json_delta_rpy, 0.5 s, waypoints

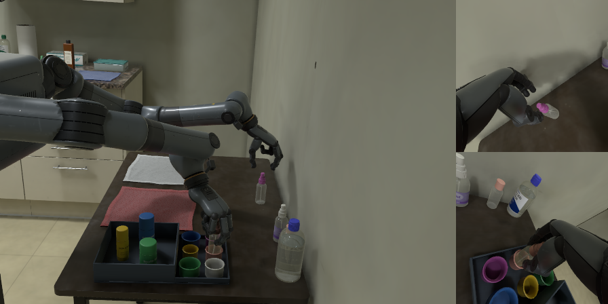R 603 83 826, 1 -5 -100, 82 -57 4, 26, tips 17 24 123, 25 68 124, 6 65 124, -14 43 56. L 686 455 892, 0 0 -100, -98 -19 0, 47, tips 17 -15 124, 26 -78 125, 6 -78 124, -13 -40 66. Base. Camera 771 -869 1420, -14 93 -35, 98 18 6

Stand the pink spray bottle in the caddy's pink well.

{"right": {"position": {"x": -0.4, "y": -0.8, "z": 2.0}, "grip": 0.34, "thumb": {"thumb_x": -0.3, "thumb_y": -3.5, "thumb_z": 0.3}, "index": {"index_x": 0.1, "index_y": 4.0, "index_z": 0.3}, "middle": {"middle_x": 0.0, "middle_y": 2.8, "middle_z": 0.3}, "ring": {"ring_x": 0.2, "ring_y": 0.1, "ring_z": 0.0}}, "left": {"position": {"x": -1.2, "y": 3.2, "z": -59.9}, "rotation": {"roll": 0.0, "pitch": 0.1, "yaw": 0.0}, "grip": 0.48, "thumb": {"thumb_x": 0.2, "thumb_y": -0.4, "thumb_z": 0.1}, "index": {"index_x": 0.4, "index_y": 0.0, "index_z": 0.0}, "middle": {"middle_x": 0.0, "middle_y": -0.1, "middle_z": 0.0}, "ring": {"ring_x": -0.2, "ring_y": 0.0, "ring_z": 0.1}}}
